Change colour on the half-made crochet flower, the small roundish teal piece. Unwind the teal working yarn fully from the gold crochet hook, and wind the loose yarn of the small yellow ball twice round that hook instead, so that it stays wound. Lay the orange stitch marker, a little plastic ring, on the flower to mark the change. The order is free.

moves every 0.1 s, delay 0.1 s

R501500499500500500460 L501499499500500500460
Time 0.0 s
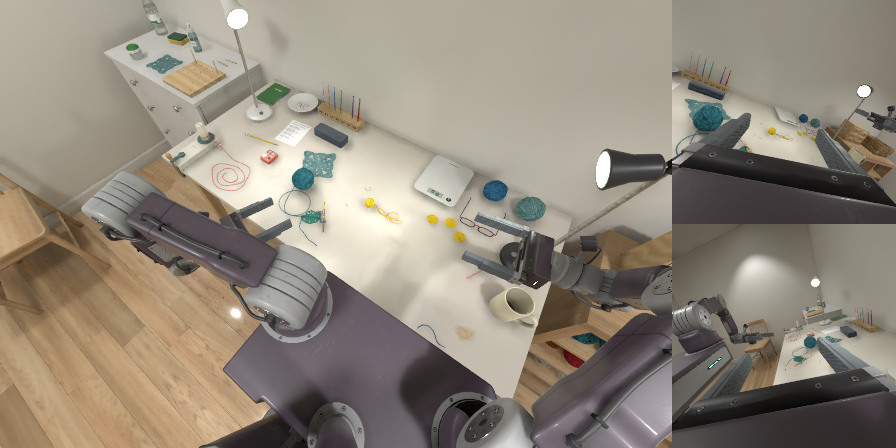C559 R576635322414507551551508586110e606577266 L462658355583507555555474421110e416591313

R500500500499500499460 L501499500498501501460
R499500502498500498460 L503499502496502503460
R498501505497500496460 L505498504492503506460
R497502507495501495460 L506496505489505509460
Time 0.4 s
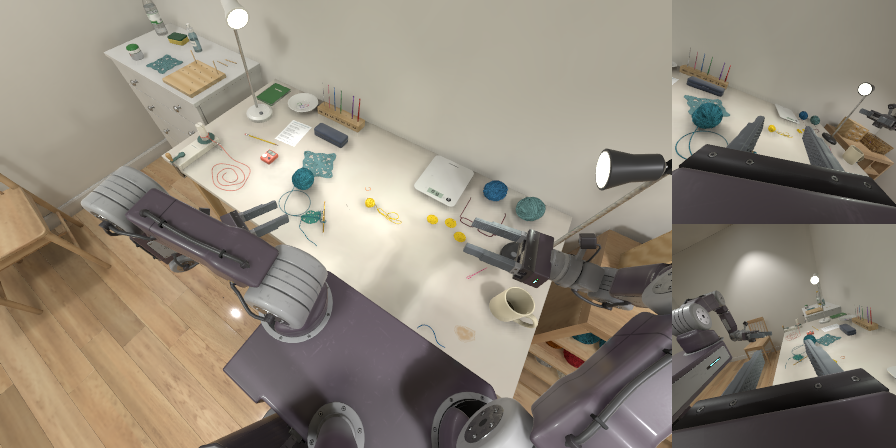C559 R576635323414510550551509585057e606576266 L462658356584512553554472421050e417589314

R496502509494501493471 L508496507486506512485
R495502511493501491500 L510496509484505514500
R494503514491502490500 L512495510483504516500
R493505516490502489500 L512495511483503518500
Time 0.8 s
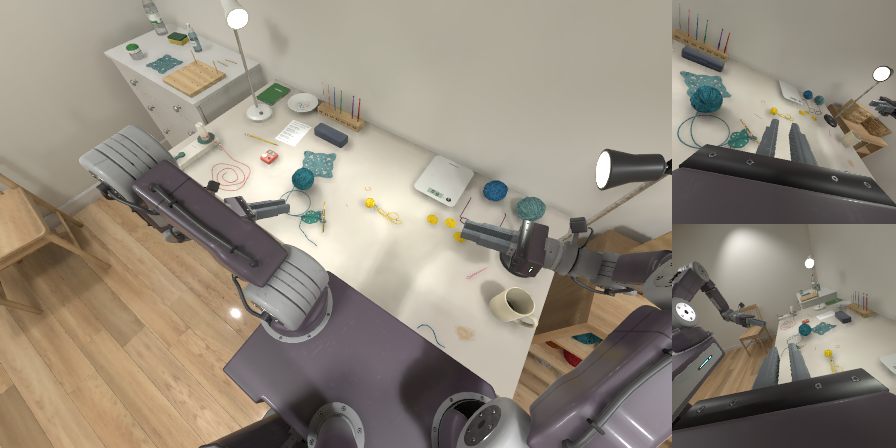C559 R573636327417525550554511584018e601571267 L466657360583538541554466423020e426574318

R492505518490503488500 L513494512484501519500
R491505519491505487500 L514494513486498520500
R491505520491506487500 L515494513488495521500
R490505520491507487500 L515493514489492521500
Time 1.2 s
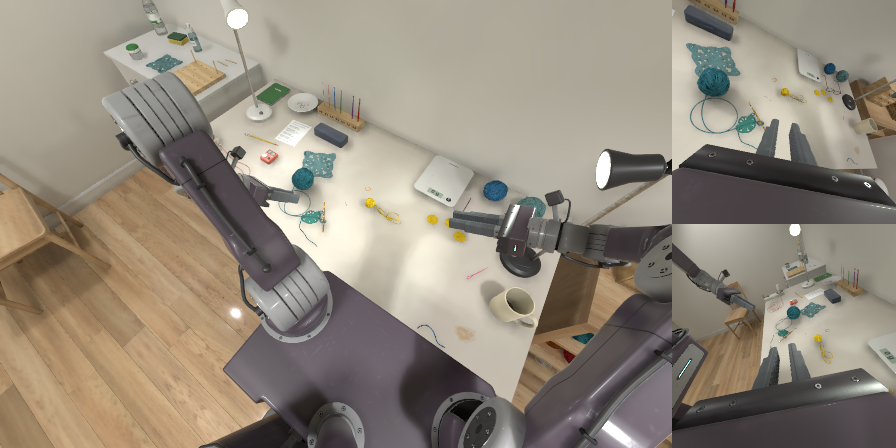C559 R569639336426546549560514579018e592563268 L472655365566569529565466432020e446556320

R490505521492508488500 L517492516492489520500
R490505522493509488500 L518492518495485519500
R489505523494510489500 L519492518499482517500
R489506523495511490500 L519492519502480514500
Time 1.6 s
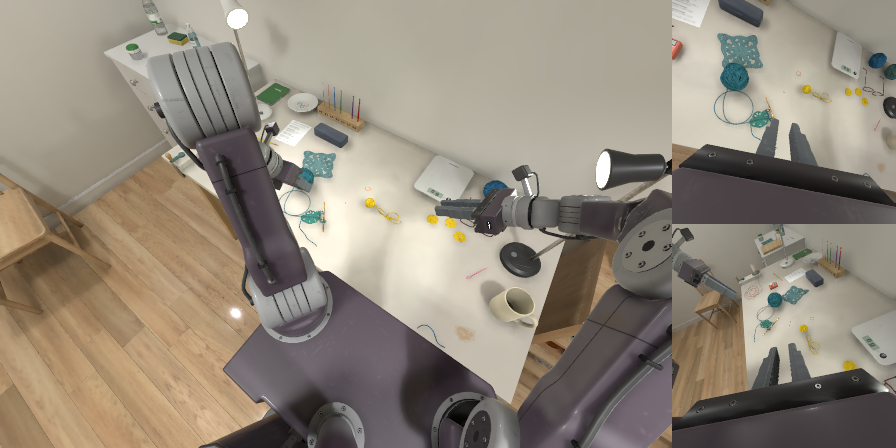C559 R565641346442565550571511569018e581557270 L479652373537588530584482448020e466545315

R490505521496511491500 L518494519505478511500
R490504519498510492500 L516496519507477508500
R491504517499509494500 L514497517508478504500
R493504515499508495500 L511499515508480501500
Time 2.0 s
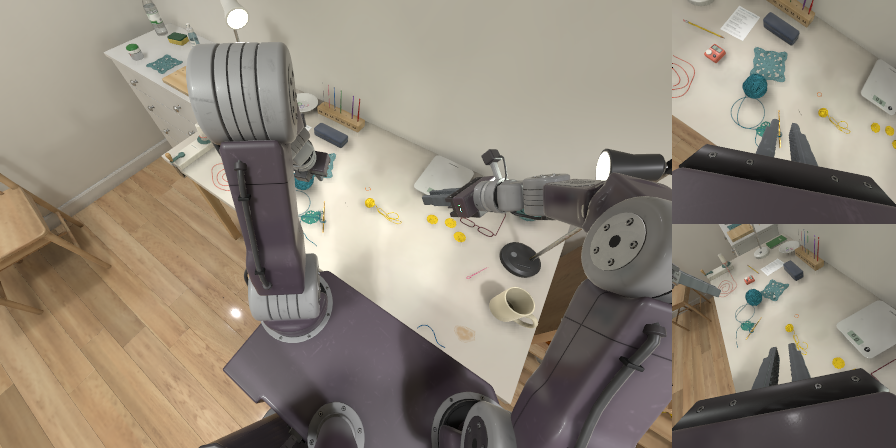C559 R560644356458574553582505557018e572555272 L487651382511589545597499477020e478541310

R494503512500507496500 L507502511507483501500
R495502510500506497500 L504503509506487500500
R496501507500505498500 L503503506505491499500
R497500504501503498500 L501502503503493499500
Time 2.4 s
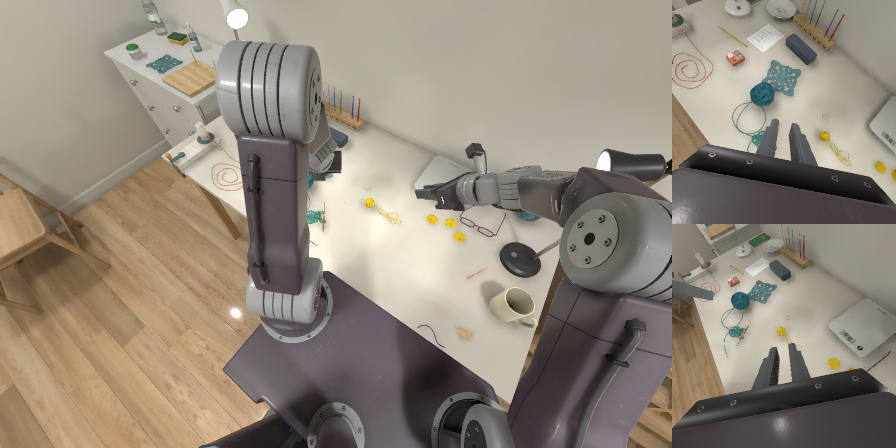C559 R558645361468576556587501548018e567555274 L490652387499584554600501501020e484543313

R498500501501502499500 L500501501502496500500
hold
R500499499500500500500
hold
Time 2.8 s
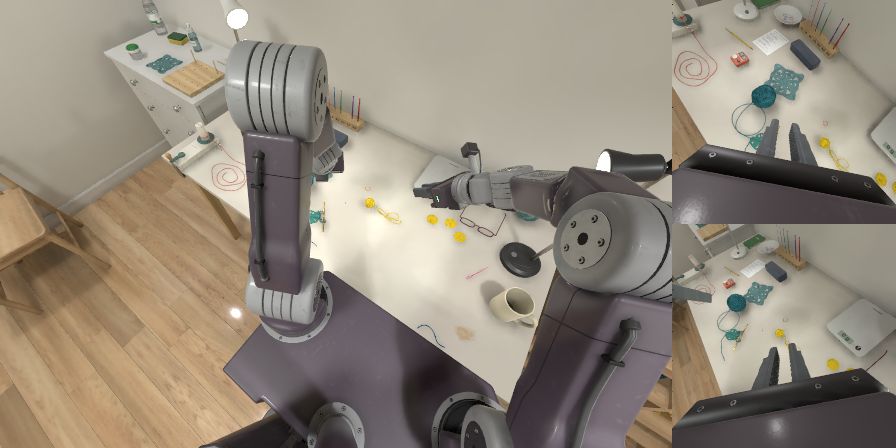C559 R557646362470576557589500546018e565555274 L490653388497583556600500506020e485544315

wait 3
R500499498
R500498497 L501498497
R500498497
hold
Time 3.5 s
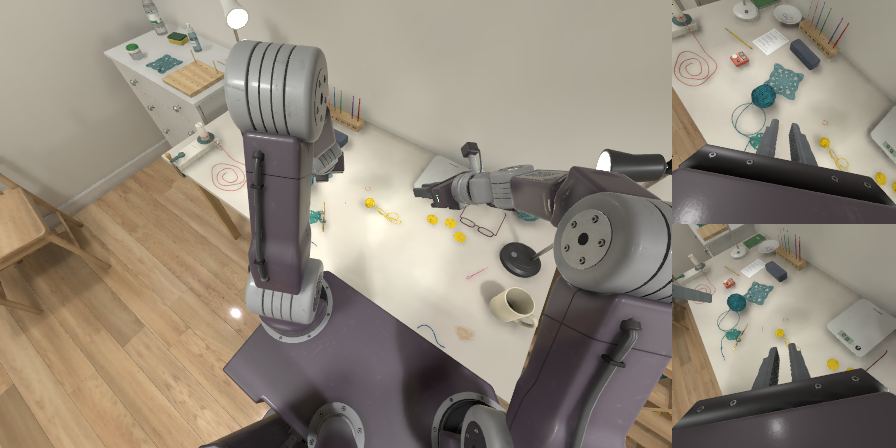C559 R557646362470576557589500546018e565555274 L490653387497583556600500505020e485543314

hold
hold
R500501498 L500501499
R500505498e500506500 L500505499e500506500
R500511499e500513500 L500511499e500513499
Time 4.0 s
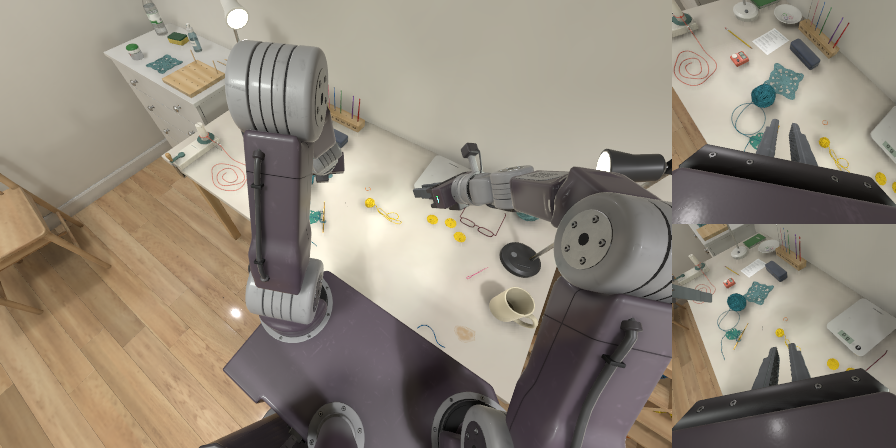C559 R557646362470576557589500546018e565554274 L490653387497583556600500505020e486543315

R500517499e500519500 L500517498e500518499
R500522499e500521501 L500521498e500521502
R500525498e500523502 L500525498e501523505
R500524498e500522502 L499524499e501523504
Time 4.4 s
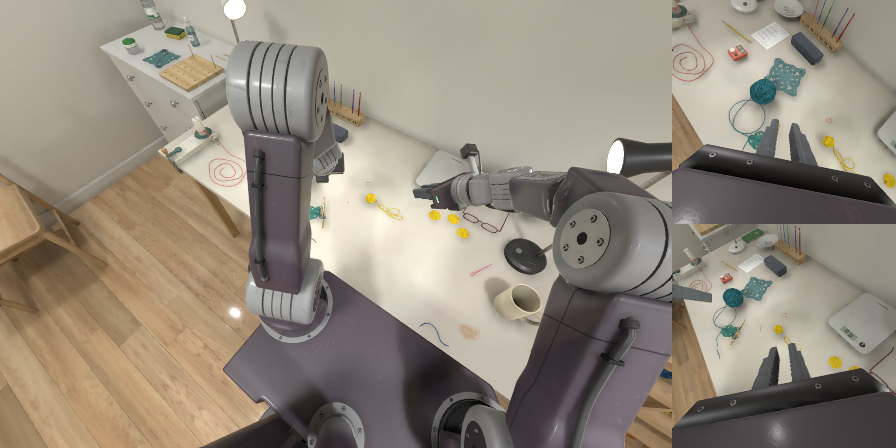C559 R557647362470576557589500546018e566554274 L490654387497583556600500505020e486543315

R501521499e500521500 L500521499e500521501
R501519499e500521500 L500519499e500520499
R500519498e500521500 L500519498e500521499
R500519498e500521500 L500519498e500521500
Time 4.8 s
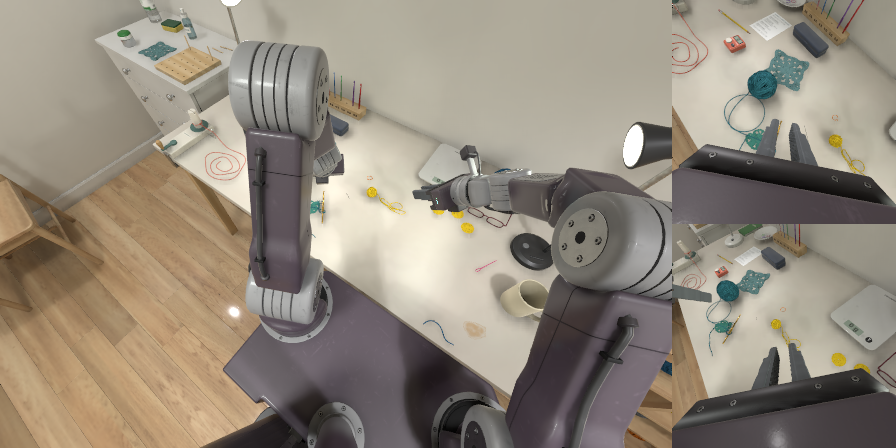C559 R557648362470576557589500546018e566554275 L490655387497583556600500505020e486543316

R500518499e500520500 L500518499e500520499
R500518499e500520500 L500518499e500520499
R500519499e500520500 L500518499e500520499
R500520499e500520500 L500520499e500521501
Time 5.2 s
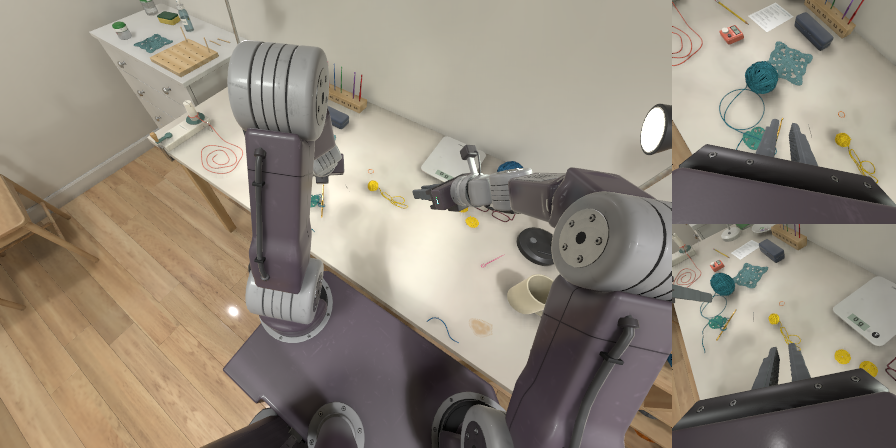C559 R557647362470576557589500546018e566554275 L490655387497583556600500505020e486543316

R500519499e500520500 L500519499e500520500
R500519498e500520499 L500519499e500520499
R500519498e500520499 L500519498e500521499
R500518499e500520499 L500518498e500520498
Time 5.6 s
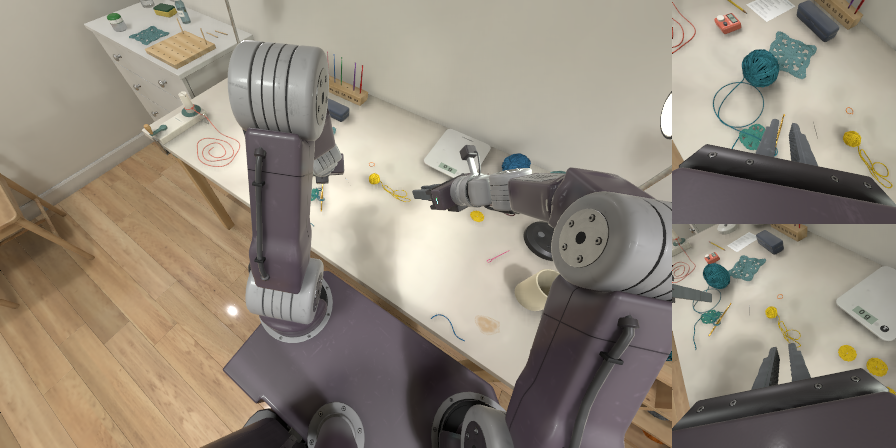C559 R557647362470576557589500546018e566554275 L490655387497583556600500505020e486543316

R500514499e499518498 L500514499e499518495
R500509499e499513497 L500509499e499513495
hold
hold
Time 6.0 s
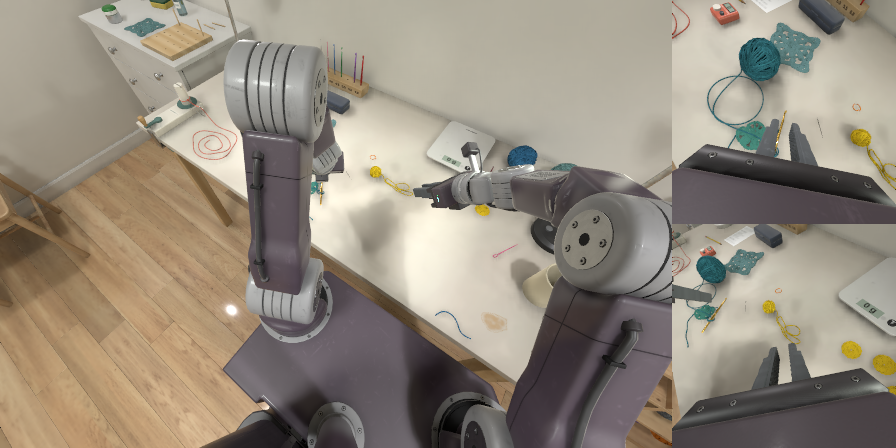C559 R557645362470576557589500546018e565554274 L490653387497583556600500505020e485543314

hold
hold
hold
L500505503
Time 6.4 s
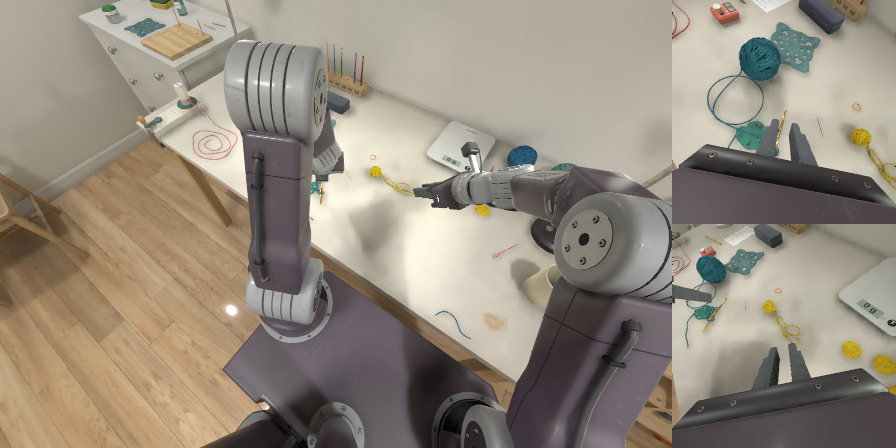C559 R557645362470576557589500546018e565555274 L490653387497583556600500505020e485543314

L500510506
L499512508500499500500
L499512509
L499512508
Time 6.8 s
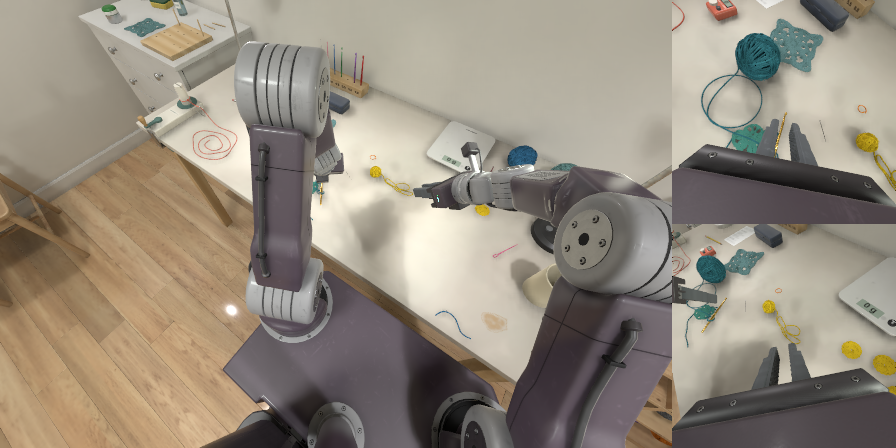C559 R557646362470576557589500546018e565555274 L490658390496583556600500506020e486546319

L500510507
L500509505
L499508505
L499507504
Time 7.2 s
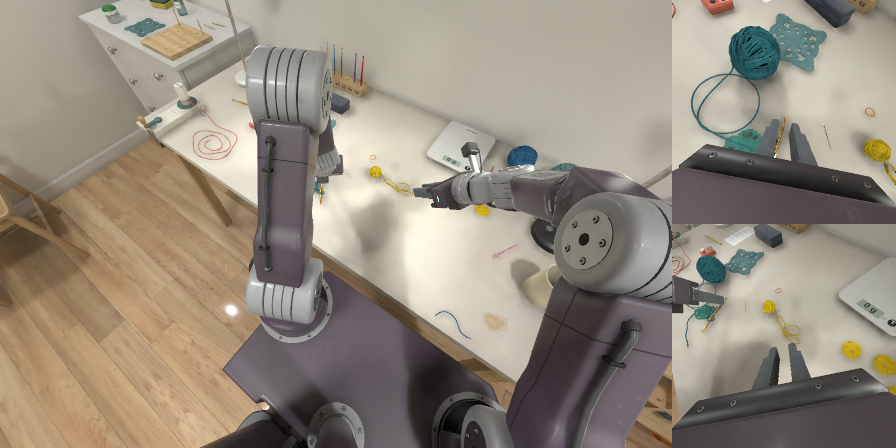C559 R557645362470576557589500546018e565555274 L490663393496583556600500506020e487550325

L500506504
L500505503
L500504501
L500503499
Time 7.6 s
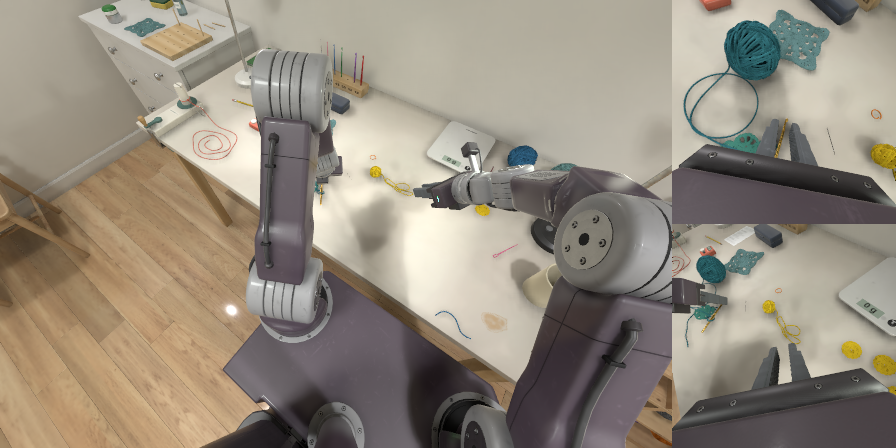C559 R557646362470576557589500546018e565555274 L489666395496583556600500506020e487552328

L501502499
hold
hold
L500501499500500500493
L500500499
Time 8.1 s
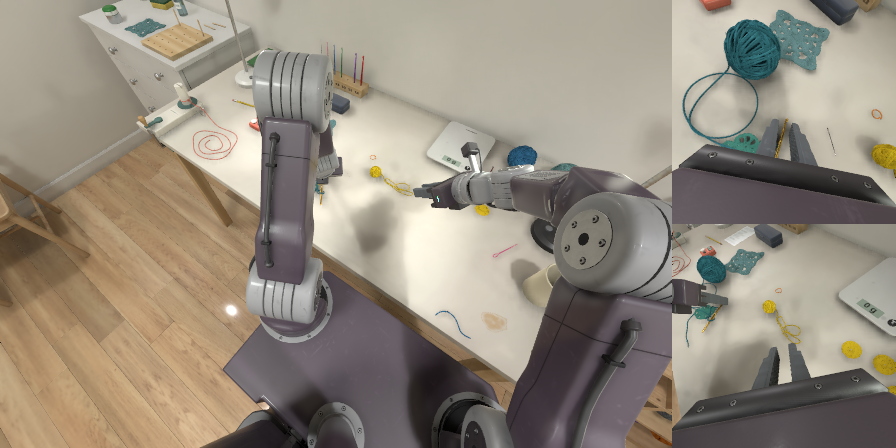C559 R557645362470576557589500546018e566555274 L490666396496583556600500506020e487553329

L500500499499500500493
R500499499 L500500499499500500495
hold
L500500499500500500497
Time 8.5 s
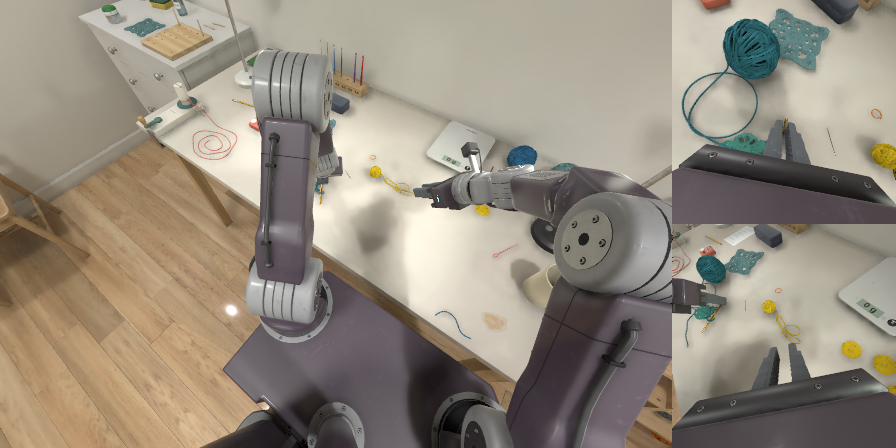C559 R557646362470576557589500546018e565555274 L489666396496583555600500506007e487552329

hold
hold
hold
L500499504501500500497
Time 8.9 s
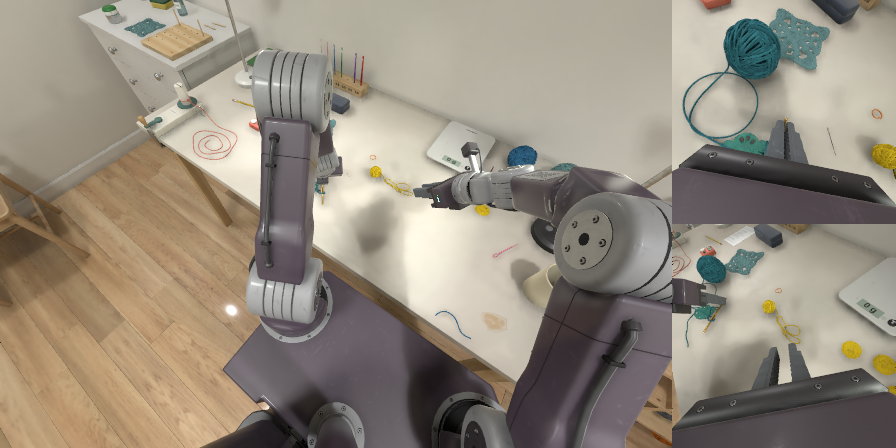C559 R557646362470576557589500546018e565555274 L489666396496583555600500506004e487552329

L500497509
L499497515500500500500
L498496519
L498496522
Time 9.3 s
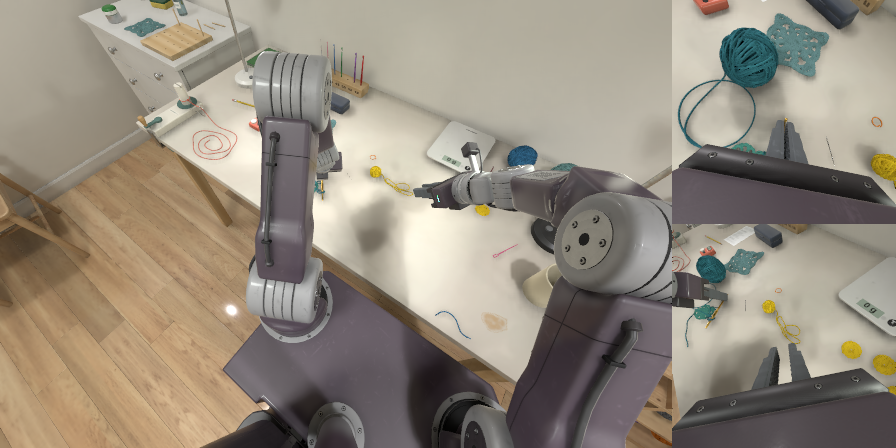C559 R557646362470576557589500546018e565555274 L489665401496583555600500506004e487553330

L498496524
L498496525
L499495524
L499490518
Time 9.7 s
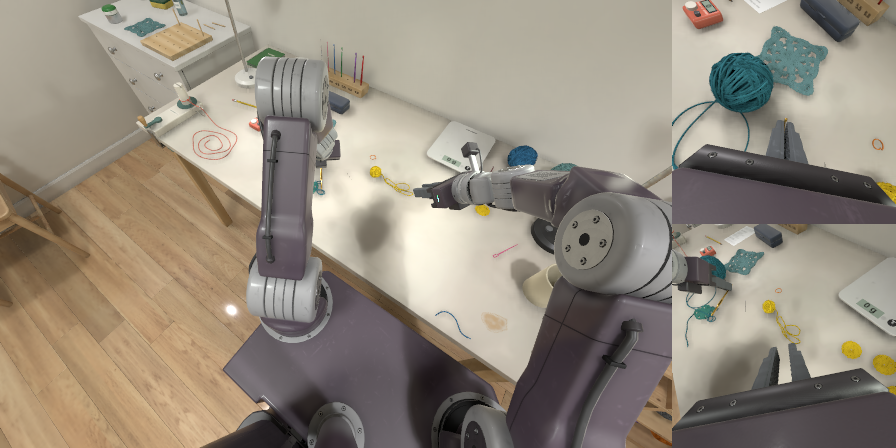C559 R557646362470576557589500546018e565554274 L488665411497583556600500506004e486557334

L499485513
Re500500500 L500483508e499496498
L500485504
L501485501
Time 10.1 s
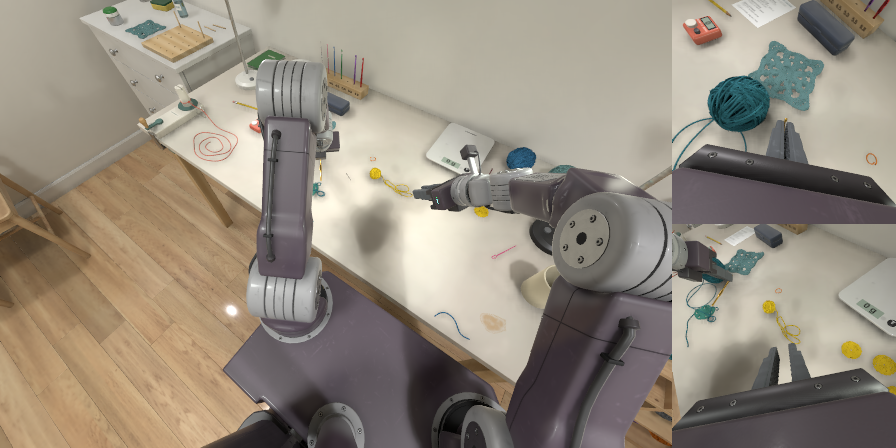C559 R557646362470576557589500546018e566554274 L488661416496583556600500507004e485557336

L501489499
hold
hold
hold
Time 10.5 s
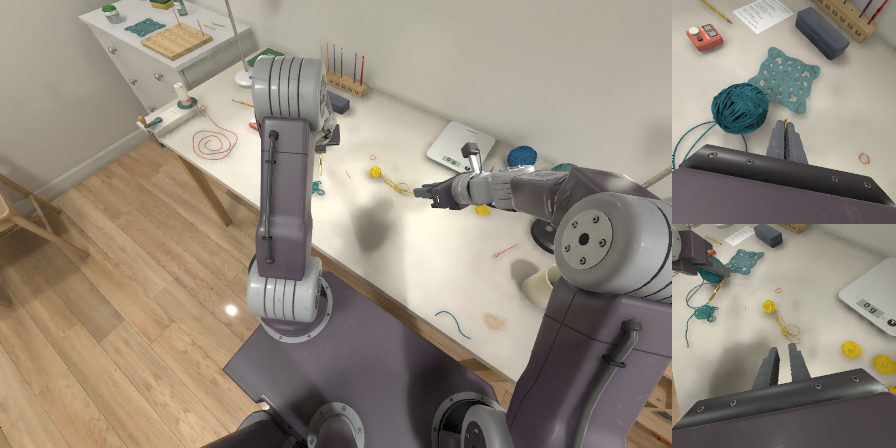C559 R557646362470576557589500546018e565555274 L488657417496583556600500506004e485556333

L504497492499497499500
L507494484498494498500
L511491475498491498500
L516492468498488498500
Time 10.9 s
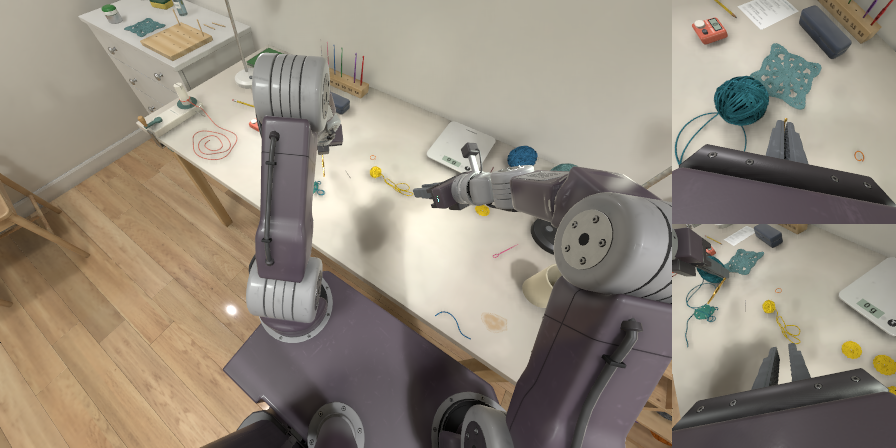C559 R557646362470576557589500546018e566555274 L490655413495584554599498513004e486554331

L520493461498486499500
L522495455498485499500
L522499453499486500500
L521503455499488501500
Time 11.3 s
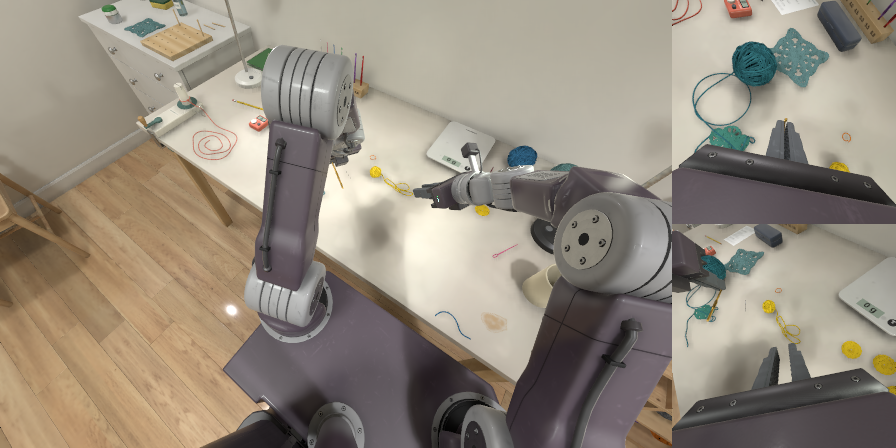C559 R557646362470576557589500546018e565555274 L498653396485585551594497533004e492549322

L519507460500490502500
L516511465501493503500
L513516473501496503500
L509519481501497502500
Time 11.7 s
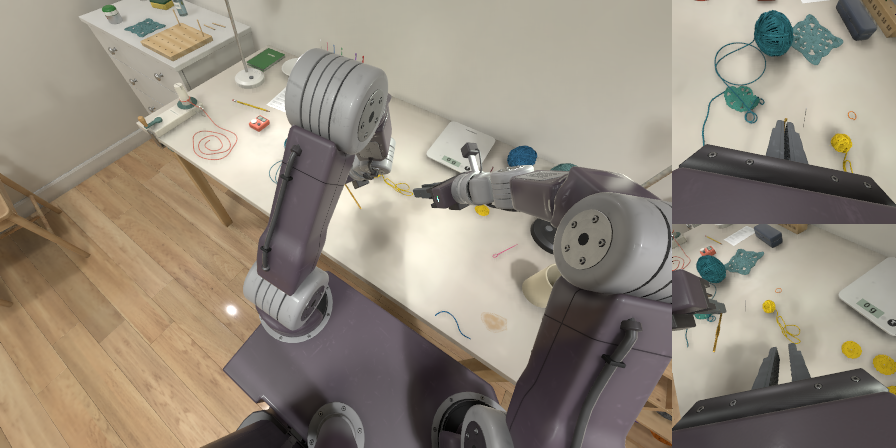C559 R557646362470576557589500546018e565555274 L506656380476583550590499544004e500547316

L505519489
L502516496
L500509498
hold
